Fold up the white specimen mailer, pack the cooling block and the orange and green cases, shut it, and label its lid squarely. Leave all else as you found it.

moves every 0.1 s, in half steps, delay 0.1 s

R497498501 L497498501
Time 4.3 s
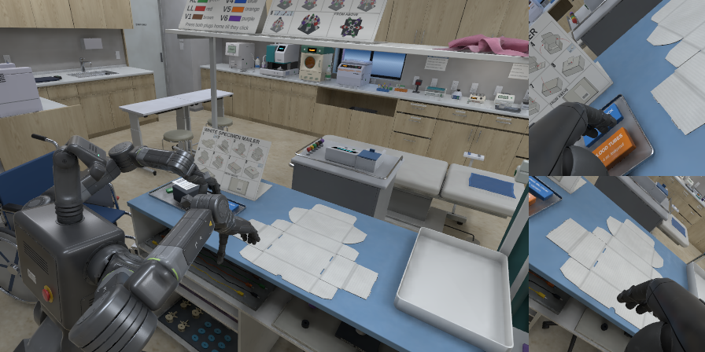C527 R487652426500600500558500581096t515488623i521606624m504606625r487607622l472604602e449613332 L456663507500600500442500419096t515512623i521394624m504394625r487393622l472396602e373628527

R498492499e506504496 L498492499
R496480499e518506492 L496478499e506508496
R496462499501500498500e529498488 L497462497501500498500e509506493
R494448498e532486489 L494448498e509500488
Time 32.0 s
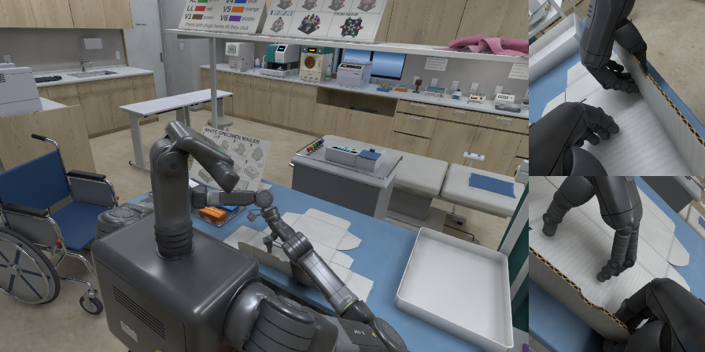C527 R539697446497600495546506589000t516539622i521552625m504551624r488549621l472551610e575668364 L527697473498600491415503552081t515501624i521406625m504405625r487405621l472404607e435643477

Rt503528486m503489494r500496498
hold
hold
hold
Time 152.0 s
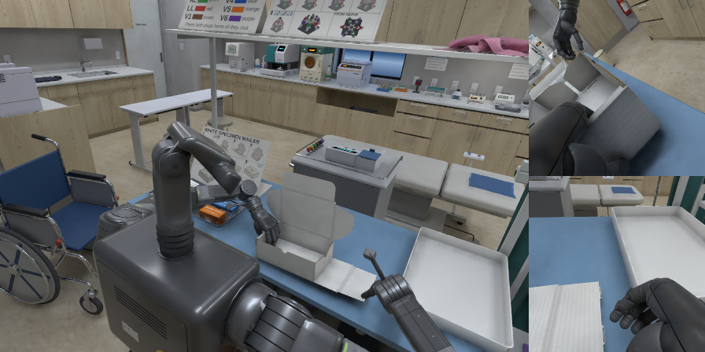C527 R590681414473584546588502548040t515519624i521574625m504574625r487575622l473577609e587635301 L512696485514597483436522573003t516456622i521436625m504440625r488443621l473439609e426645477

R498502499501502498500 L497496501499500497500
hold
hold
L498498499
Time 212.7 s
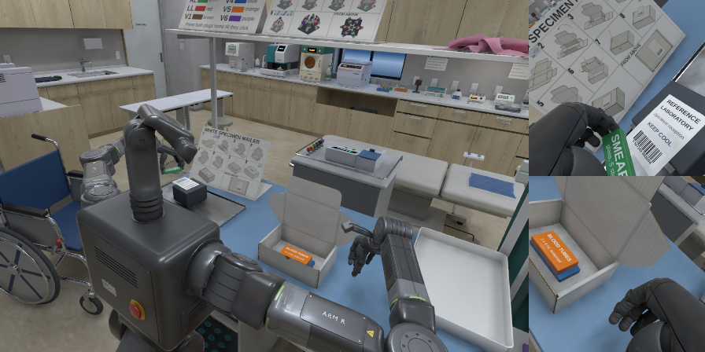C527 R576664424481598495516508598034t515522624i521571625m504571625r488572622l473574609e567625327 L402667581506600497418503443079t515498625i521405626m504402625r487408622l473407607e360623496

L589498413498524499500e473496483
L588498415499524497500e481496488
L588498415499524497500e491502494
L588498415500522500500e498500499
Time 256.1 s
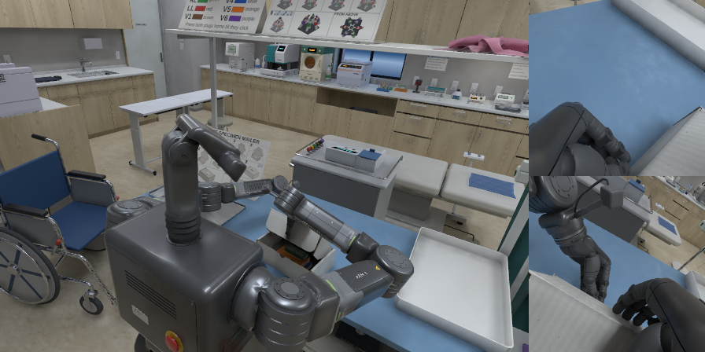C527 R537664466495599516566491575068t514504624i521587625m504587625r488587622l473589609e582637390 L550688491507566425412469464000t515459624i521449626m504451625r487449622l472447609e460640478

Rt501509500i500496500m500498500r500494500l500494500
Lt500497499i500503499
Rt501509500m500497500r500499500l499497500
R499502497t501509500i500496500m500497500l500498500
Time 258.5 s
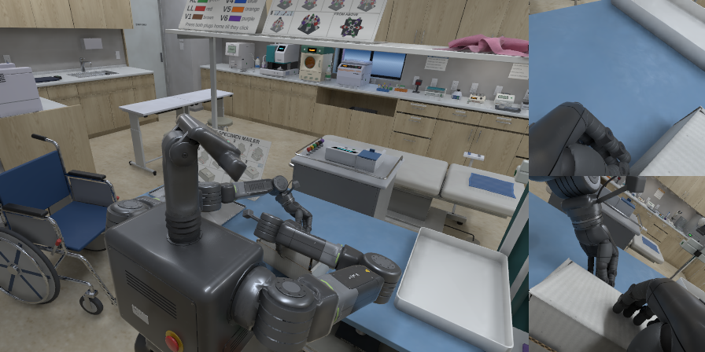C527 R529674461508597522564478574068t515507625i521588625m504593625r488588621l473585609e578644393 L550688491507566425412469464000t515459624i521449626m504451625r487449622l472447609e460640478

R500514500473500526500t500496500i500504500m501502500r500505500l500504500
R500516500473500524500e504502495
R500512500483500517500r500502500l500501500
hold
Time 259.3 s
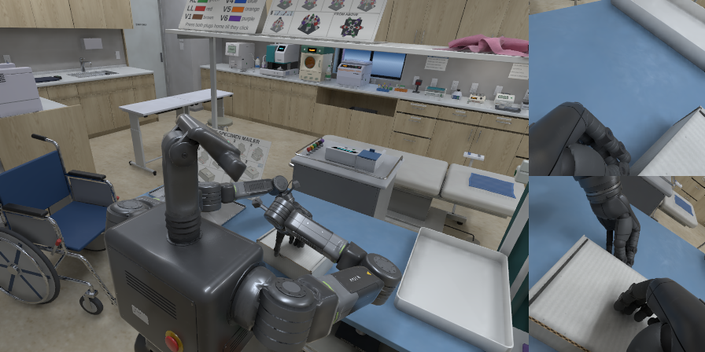C527 R528677460489599501565507575077t514502625i521592625m504596625r487594622l473590609e578644393 L550688491507566425412469464000t515459624i521449626m504451625r487449622l472447609e460640478

R501480498 L461438549t500504500i501492501m500493500r500494500l499494500
R501472496l500501500 L437420561504498500500t500509501i500489500m500489501r500489500l500492500e447454535
R501468496t500499500i500502500m500498500l500505498 L422426549510496502500t500511501i500488500m500487501r500489500l500490500
R502472494m500497500 L409434539518492503500r500492500
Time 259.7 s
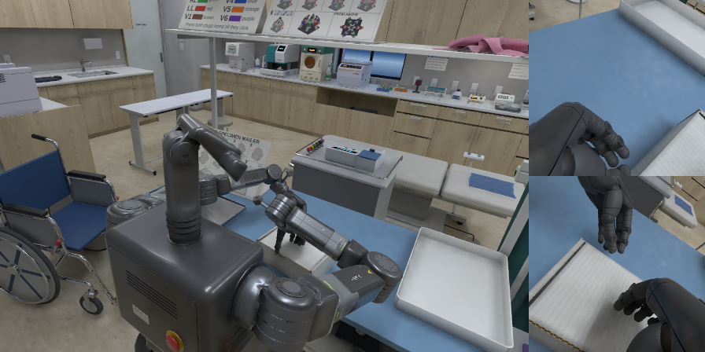C527 R528674460489599501565507576077t514502625i521592625m504596626r487594622l473590609e578643393 L541676501508568427412470462012t515467624i521439626m504440625r487439622l472439610e450633484

R504472495i500501500 L402436534523490503500l500495500
R506474491l499503499e507478499 L397442526528490505500
R512474487e514470493 L398444518530492506500t500501500i500499500m500498500r500499500l500497500
R526474472500496500500 L404448498531504508500t500506500i500494500m500494500r500494500l500493500
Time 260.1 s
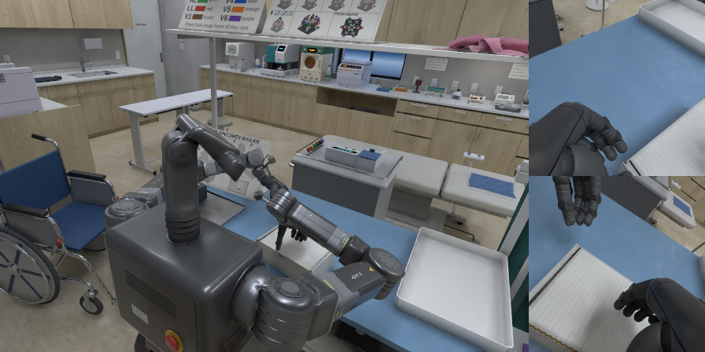C527 R529669459489599501565507575077t514501625i521593625m504593626r487594622l473594608e579641393 L524667507510579439416474453020t515471624i521436626m504436626r487435622l472434610e432628488

R545476453501490503500 L409454479530516510500
R562478436502486505500 L422460464530528512500
R575482426501484507500 L430468459528532511500e448468494
R583486421501482507500 L434474467523532513500
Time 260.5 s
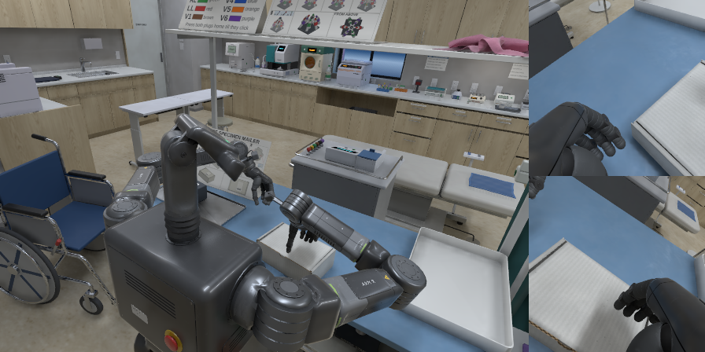C527 R540665448486599501559508580077t514501625i521593625m504593626r487594622l472595607e589637377 L505658503497591458411478459031t515476624i521430626m504430626r487429622l473427610e411619488

R588488421502480505500t501502500i500497500m500498500r500497500l500498501 L433480484520524514500
R586494425500480504500t501507500i500491500m500492500r500491500l500492502 L436490515514498519500
R582496434501482503500t500511500i500487500m500489500r500488500l500489502 L442496542507468520500
R571498446499484502500t500511500i500488500m500488500r500488500l500489501 L452500556499446519500
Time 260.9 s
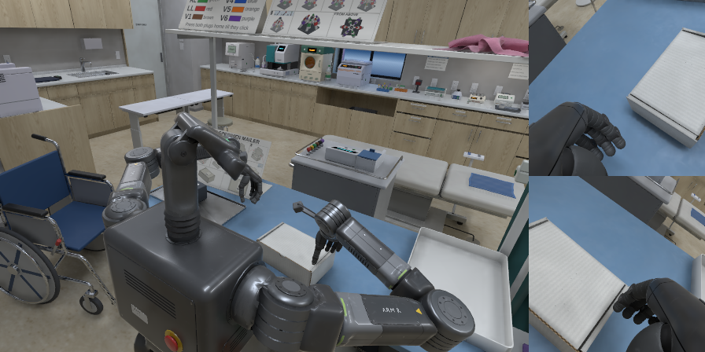C527 R557664435483599500548509587063t515507625i521585625m504586626r487585622l473586609e596635350 L492656504486593467414472458031t515476624i521430626m504430626r487429622l473427610e404615487

R561498455499488502500t500510500i500488500m500488500r500488500l500489500 L459500559495436517500
R552498461499488502500t500510500i500495500m500493500r500495500l500491500 L462500558494434515500
R552498461502488501500t500508500i500495500m500494500r500495500l500496500 L459500559494432515500e493482497
R553498459502488501500t500502499m500497499r500496500l500498500 L457500560492434514500
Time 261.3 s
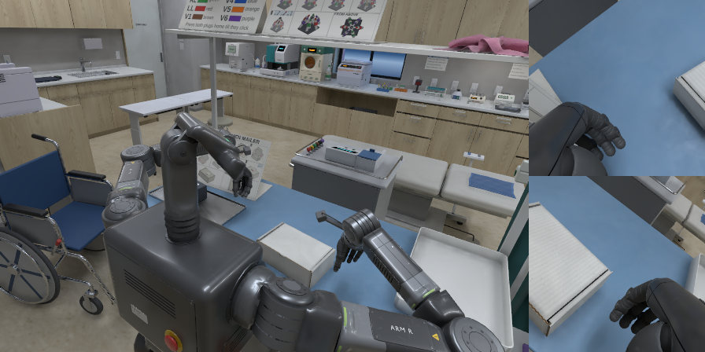C527 R567664428482598498541509591041t515518625i521575625m504575626r487576622l473575609e596632337 L486657514491591459439463430031t515476624i521430626m504430626r487429622l473427610e402614486

R556498456502488501500t501514497i499489498m500493498 L454498561488434513500
R559498455499488502500t500501500i500499500m500499500 L452498561487434512500
R558498457499486502500t501511498i500495499m500497499 L450502562487434512500
R556498458499488502500t499495501i500504501m500502501 L450502562487434512500
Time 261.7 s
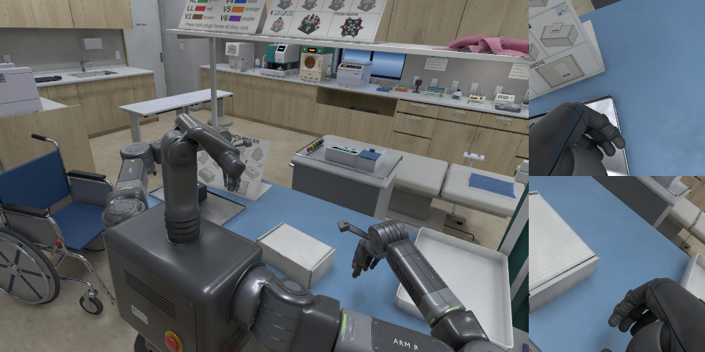C527 R578664420482598497533509594029t515526624i521569625m504570625r488572622l473574609e594629323 L477657526504587451477453415031t515476624i521430626m504430626r487429622l473427610e402612486

R554498461500488500500 L450502562485432511500
R552498462500488500500 L450500562486432509500
R551498464502488501500 L450500562484432507500e524490505
R548498465502488501500 L447502563483434504500
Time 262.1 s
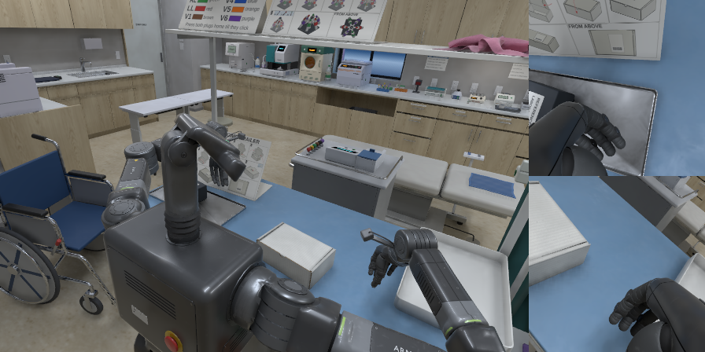C527 R590663412481598496524509597034t515522624i521571625m504572626r488572622l473574609e591624313 L467657539524582448524443421031t515476624i521430626m504430626r487429622l473427610e406611487

R545498468500488500500 L448500561483434500500
R542498471500490500500 L448500559484434498500
R536498475500490500500 L452502554484438498500
R524498484 L467500534488458497500
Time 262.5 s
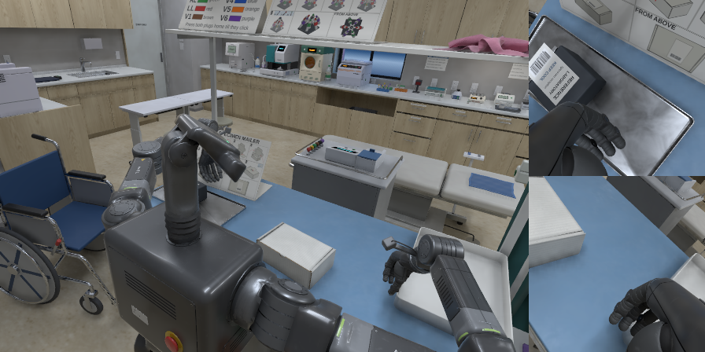C527 R598663406481598495517508598034t515522624i521571625m504572626r488572622l473574609e590623309 L458657551547576454553435446031t515476624i521430626m504430626r487429622l473427610e413611488

L486500514
hold
hold
hold
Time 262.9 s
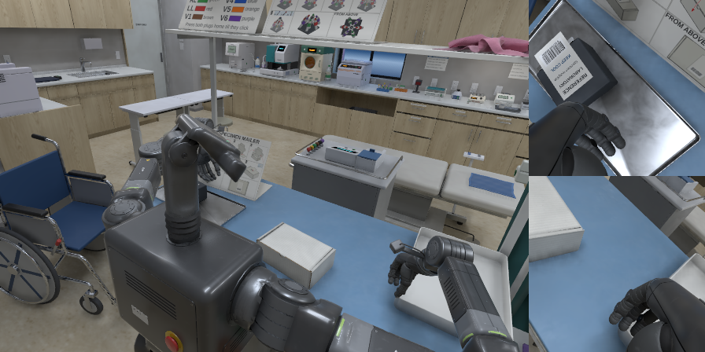C527 R600663406482598495516508598034t515522624i521571625m504572626r488572622l473574609e590623309 L457657553551574456556433452031t515476624i521430626m504430626r487429622l473427610e416612488

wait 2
R496498500 L496498500
hold
R496498500
hold
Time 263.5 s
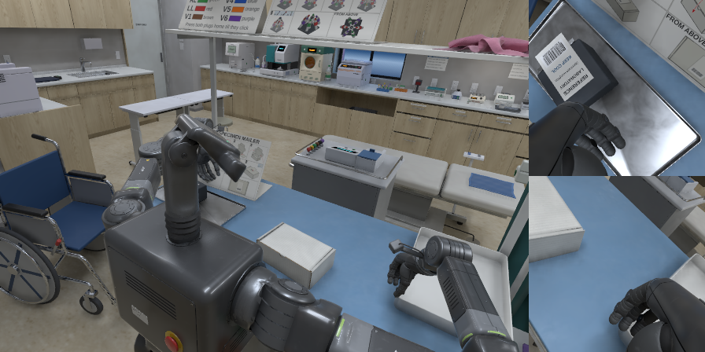C527 R600664406482598495516508598034t515522624i521571625m504572626r488572622l473574609e590623309 L456657553551574457556433452031t515476624i521430626m504430626r487429622l473427610e416612488

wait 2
B500503500
B500511500
B501522500
B501535500
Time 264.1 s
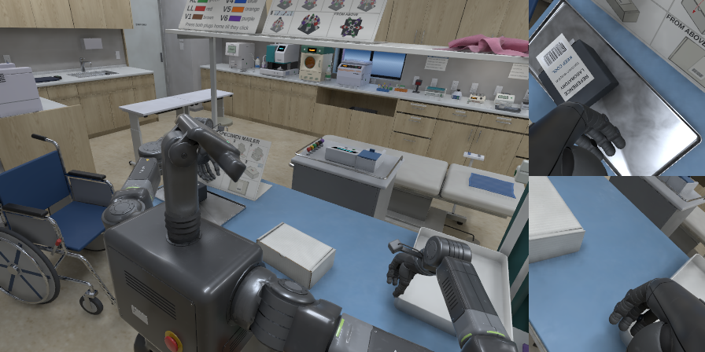C527 R599664406481598495516508598034t515522624i521571625m504572626r488572622l473574609e588623310 L456657553551574457557433452031t515476624i521430626m504430626r487429622l473427610e414612489

B501546500
B501553500
B501559500
B501564499
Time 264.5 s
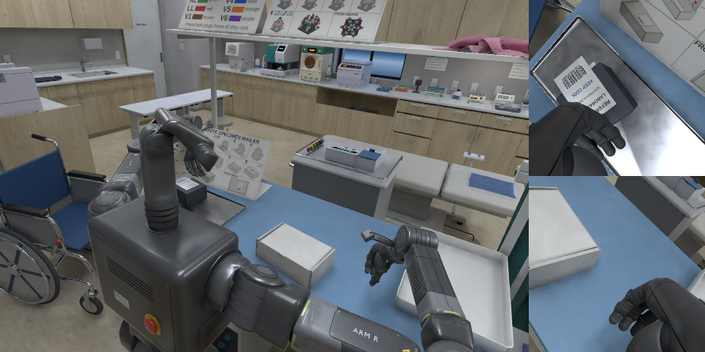C527 R583663417482598495516508598034t515522624i521571625m504572626r488572622l473574609e574623320 L440658564551574457556433452031t515476624i521430626m504430626r487429622l473427610e400612500

B501564499
B501563500
B501558500
B501553500
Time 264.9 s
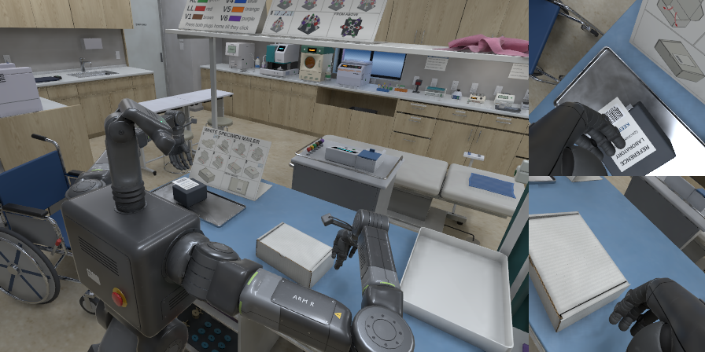C527 R562663432482598495516508598034t515522624i521571625m504572626r488572622l473574609e552623335 L419658580551574456556433452031t515476624i521430626m504430626r487429622l473427610e378612515

B501544500
B501533500
B501522499
B500511499
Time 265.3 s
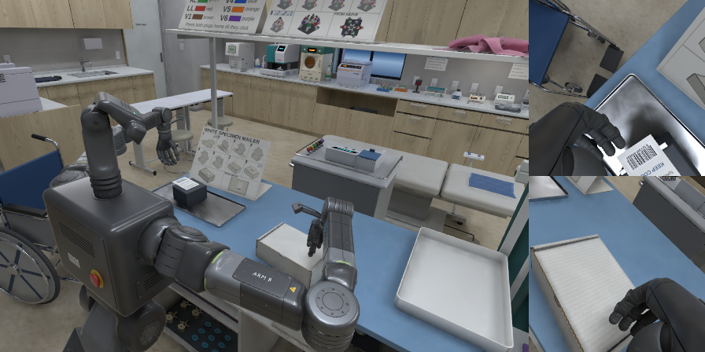C527 R545663444482598494516508598034t515522624i521571625m504572626r488572622l473574609e535623347 L402658592551574456556433452031t515476624i521430626m504430626r487429622l473427610e361612527

hold
hold
hold
hold
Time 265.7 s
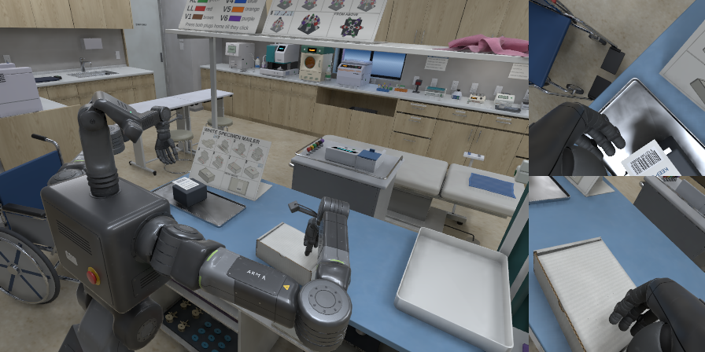C527 R544664444481598495516508598034t515522624i521571625m504572626r488572622l473574609e534623347 L402657592551574456556433452031t515476624i521430626m504430626r487429622l473427610e361612527

hold
hold
hold
hold
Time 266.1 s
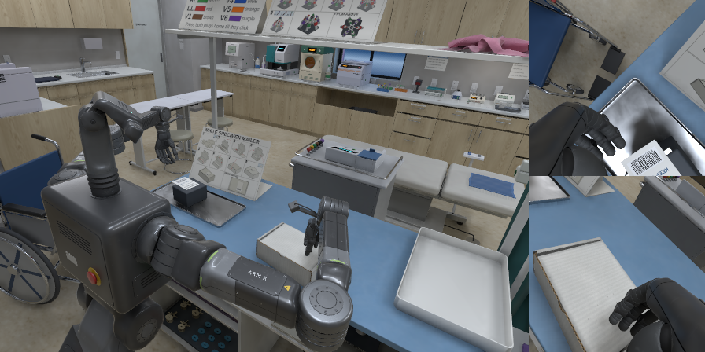C527 R544663444482598495516508598034t515522624i521571625m504572626r488572622l473574609e534623347 L401658592551574456556433452031t515476624i521430626m504430626r487429622l473427610e361612527

L502518494
L506540490
L507554488
L509552488
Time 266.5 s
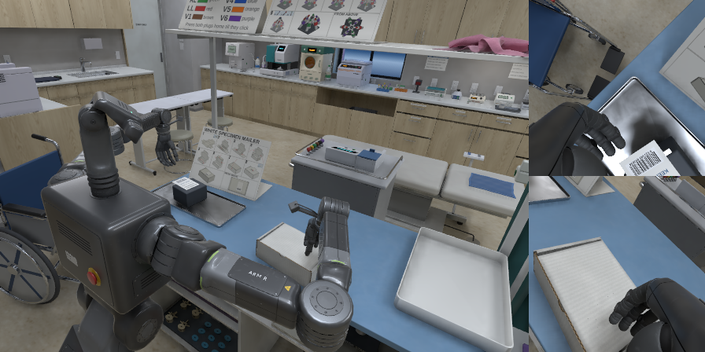C527 R544664444482598495516508598034t515522624i521571625m504572626r488572622l473574609e534623347 L402661591551574456556433452031t515476624i521430626m504430626r487429622l473427610e359614527

L510552487
L512552486
L515544484
L515534484
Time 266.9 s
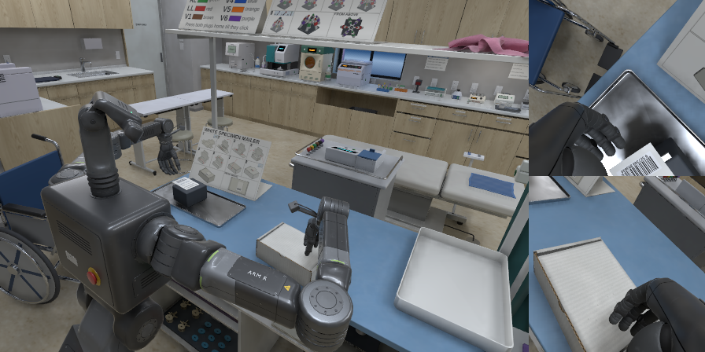C527 R544664444482598495516508598034t515522624i521571625m504572626r488572622l473574609e534623347 L404672589551574456556433452031t515476624i521430626m504430626r487429622l473427610e357619527

L516526483
L513520484
L512514486
L508510490
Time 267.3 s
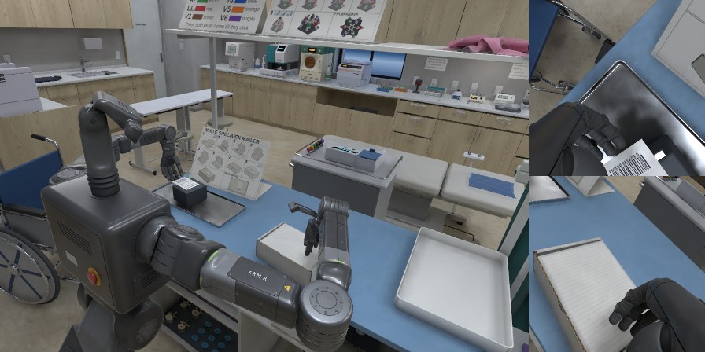C527 R544664444482598495516508598034t515522624i521571625m504572626r488572622l473574609e534623347 L408678586551574456556433452031t515476624i521430626m504430626r487429622l473427610e355621527

hold
hold
hold
Lt500495500i500506500m500506500r500505500l500504500
hold
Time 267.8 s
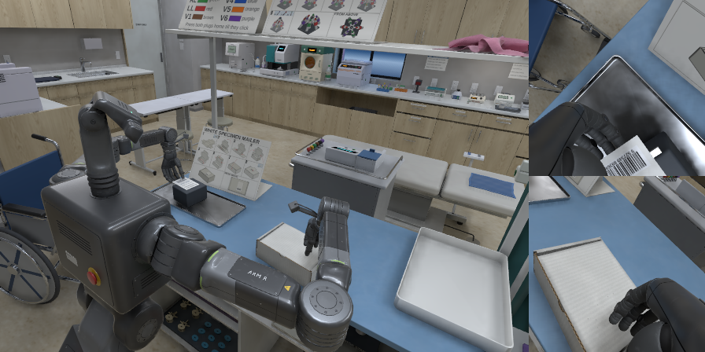C527 R544664444482598495516508598034t515522624i521571625m504572626r488572622l473574609e534623347 L409679585551574456556433452031t515476624i521430626m504430626r487429622l473427610e355622527

Lt500495500i500506500m500506500r500505500l500505500
Lt500496500i500506499m500506499r500505500l500505500
Lt500496500i500506499m500506499r500505500l500506500
Lt500496500i500506500m500505500r500505500l500506500
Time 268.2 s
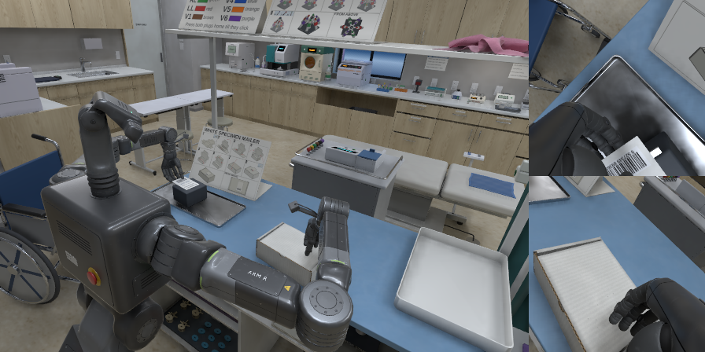C527 R544664444482598495516508598034t515522624i521571625m504572626r488572622l473574609e534623347 L409679585551574456556433452018t515470624i521437626m504438625r487436622l473433610e355622527

Lt500496500m500504500r500505500l500506500
Lt500496500i500504500m500504500r500505500l500506500
Lt500496500i500506500m500505500r500506500l500506500
Lt500496500m500505500r500506500l500500499
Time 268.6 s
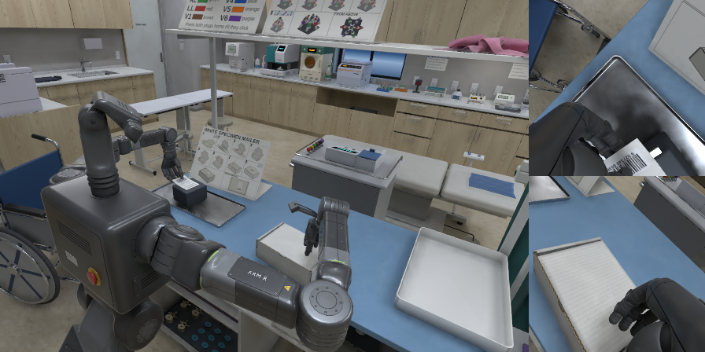C527 R544664444482598495516508598034t515522624i521571625m504572626r488572622l473574609e534623347 L409679585551574456556433452007t515466624i521443626m504444625r487442622l473441610e355622527

Lt500496500i500505500m500504500r500505500
Lt500499500i499502500m499500500r500504500l500501500
Lt501495498i499504498m500500499r500505500l500499500
Lt501494498
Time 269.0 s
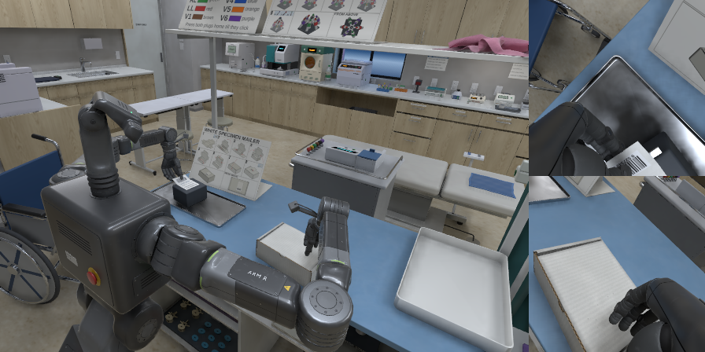C527 R544664444482598495516508598034t515522624i521571625m504572626r488572622l473574609e534623347 L409679585551574456556433452001t515464625i521447626m504448625r487449622l473442609e355622527

Li500502499l500501500
Ll500499500
Li500498500
Ll501500500
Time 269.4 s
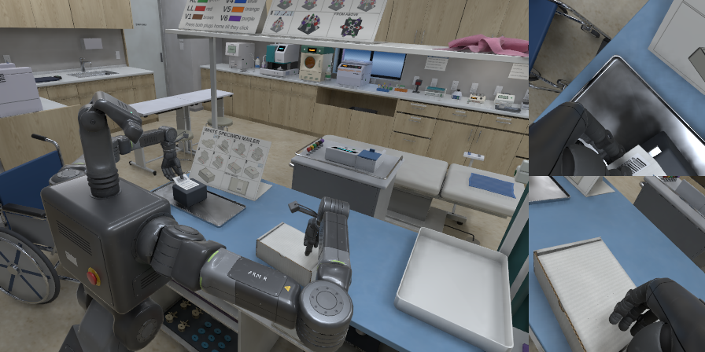C527 R544664444482598495516508598034t515522624i521571625m504572626r488572622l473574609e534623347 L409679585551574456556433452000t515465625i521452625m504448624r487452622l472442609e355622527

Ll500499500
hold
hold
hold
hold
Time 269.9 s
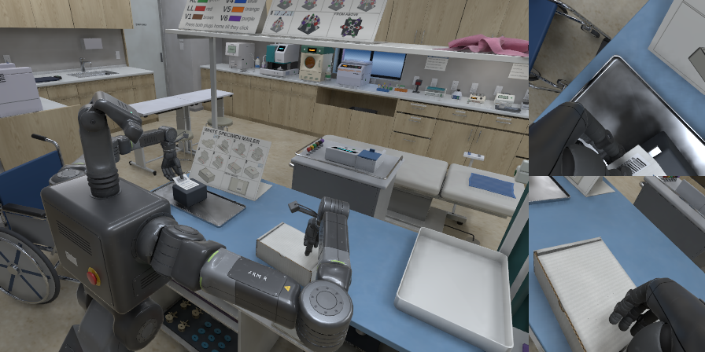C527 R544664444482598495516508598034t515522624i521571625m504572626r488572622l473574609e534623347 L409679585551574456556433452000t515465625i520452625m504448624r487452622l472441609e355622527

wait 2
Lt500492498
L501490498
L501470496
L502450494e497472501
L501440496
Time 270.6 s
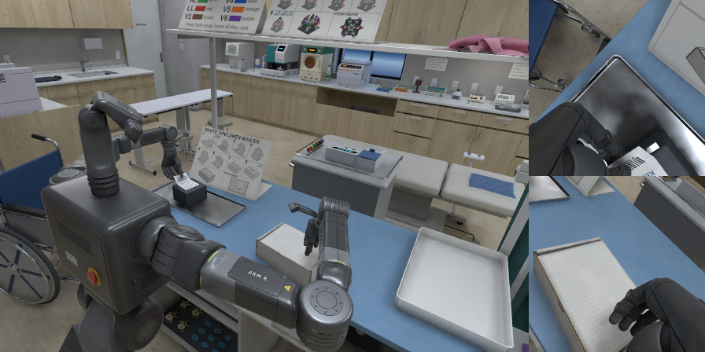C527 R544664444482598495516508598034t515522624i521571625m504572626r488572622l473574609e534623347 L410674584551574456556433452000t514463624i520451625m504448624r487452622l472441609e355620527

L502440494
L505442493
L505440493
L505440493
